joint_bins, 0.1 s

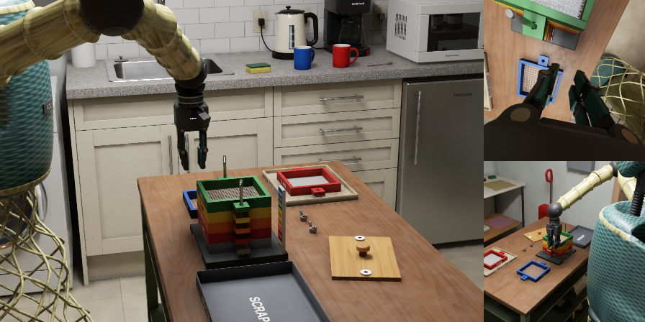R joints 116 26 60 123 101 63 -22, 568 4 176, 0 0 -100, -94 -33 0, 30. Torso joints 681. Base. Camera 900 -1758 771, -11 94 -32, 99 11 -2

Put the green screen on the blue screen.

131 138 126 128 130 131 117 68 128 128 128 128
